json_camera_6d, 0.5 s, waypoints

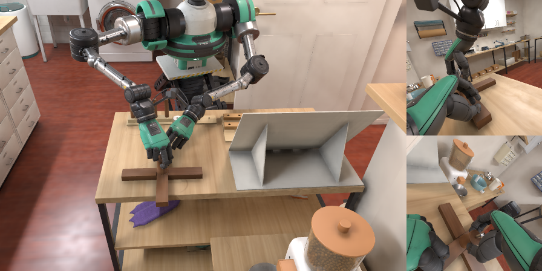R -132 78 1030, -3 79 61, 56 52 -65, 22, tips 14 30 123, 24 66 125, 6 67 125, -10 40 59, -21 40 54. L -140 43 1126, -57 79 22, 11 -20 97, 4, tips 15 -38 124, 24 -57 125, 6 -57 125, -10 -40 66, -22 -39 59. Base. Camera 757, 3 -80 -61
{"right": {"position": [-0.132, 0.078, 1.030], "rotation": [0.831, -0.317, 0.458, 0.556, 0.522, -0.647], "gripper": 0.022, "thumb": [0.014, 0.030, 0.123], "index": [0.024, 0.066, 0.125], "middle": [0.006, 0.067, 0.125], "ring": [-0.010, 0.040, 0.059], "little": [-0.021, 0.040, 0.054]}, "left": {"position": [-0.140, 0.043, 1.126], "rotation": [-0.817, -0.576, -0.023, 0.110, -0.195, 0.975], "gripper": 0.004, "thumb": [0.015, -0.038, 0.124], "index": [0.024, -0.057, 0.125], "middle": [0.006, -0.057, 0.125], "ring": [-0.010, -0.040, 0.066], "little": [-0.022, -0.039, 0.059]}, "base": [0.000, 0.000, 0.000]}

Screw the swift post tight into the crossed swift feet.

{"right": {"position": [-0.130, 0.079, 1.030], "rotation": [0.928, 0.253, -0.273, -0.370, 0.560, -0.741], "gripper": 0.007, "thumb": [0.016, 0.042, 0.121], "index": [0.023, 0.057, 0.123], "middle": [0.006, 0.059, 0.122], "ring": [-0.010, 0.042, 0.056], "little": [-0.021, 0.041, 0.052]}, "left": {"position": [-0.140, 0.050, 1.130], "rotation": [-0.822, -0.570, -0.026, 0.110, -0.203, 0.973], "gripper": 0.019, "thumb": [0.010, -0.023, 0.126], "index": [0.024, -0.056, 0.125], "middle": [0.006, -0.057, 0.125], "ring": [-0.010, -0.040, 0.066], "little": [-0.021, -0.039, 0.060]}, "base": [0.000, 0.000, 0.000]}
